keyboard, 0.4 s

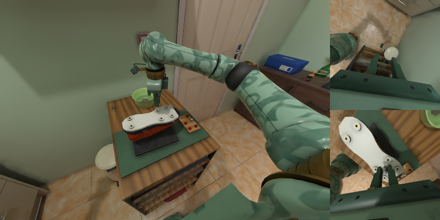R -34 301 377, 0 100 1, 9 -1 100, 16. L -547 291 92, -11 99 9, -59 -14 79, 34. Base. Head -26 43. Camera 553, 0 68 74, 100 0 0

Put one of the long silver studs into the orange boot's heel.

R> a78 f9 s61 q43 x16
